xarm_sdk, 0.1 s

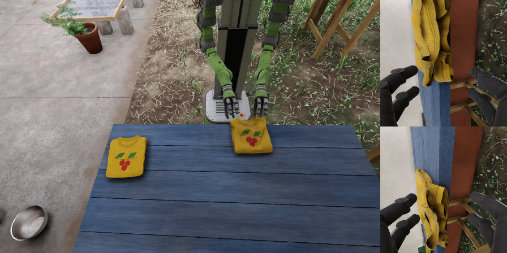R 551 -62 813, 91 16 -37, -37 -7 -93, 79, tips 18 -47 147, 18 47 147, -18 47 146, -18 -47 147. L 552 102 814, 92 -10 -37, -37 4 -93, 78, tips 19 47 146, 18 -47 147, -18 -47 147, -18 47 146. Base. Camera 1256 -228 1750, -55 -8 -83, -5 100 -6
right.set_servo_cartesian([551.3, -62.4, 812.9, -111.9, -0.3, -80.2])
right.set_gripper_position(529)
right.move_thumb(18.4, -47.2, 146.6)
right.move_index(18.4, 47.3, 146.7)
right.move_middle(-18.4, 47.1, 146.5)
right.move_ring(-18.4, -47.2, 146.7)
left.set_servo_cartesian([552.4, 102.2, 813.6, -111.9, 0.3, -96.1])
left.set_gripper_position(526)
left.move_thumb(18.7, 47.2, 146.4)
left.move_index(18.4, -46.9, 146.7)
left.move_middle(-18.4, -46.9, 146.9)
left.move_ring(-18.4, 47.2, 146.4)
base.move(0.0, 0.0, 0.0)

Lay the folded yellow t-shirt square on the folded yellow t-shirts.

right.set_servo_cartesian([559.3, -61.2, 812.1, -111.5, -0.4, -81.9])
right.set_gripper_position(577)
right.move_thumb(18.4, -50.9, 146.6)
right.move_index(18.4, 51.2, 146.7)
right.move_middle(-18.4, 51.0, 146.4)
right.move_ring(-18.4, -51.1, 146.7)
left.set_servo_cartesian([560.1, 101.5, 813.4, -111.4, -0.2, -96.8])
left.set_gripper_position(576)
left.move_thumb(18.7, 50.9, 146.3)
left.move_index(18.4, -51.2, 146.7)
left.move_middle(-18.4, -51.2, 146.9)
left.move_ring(-18.4, 51.1, 146.3)
base.move(-0.2, 0.0, 0.0)
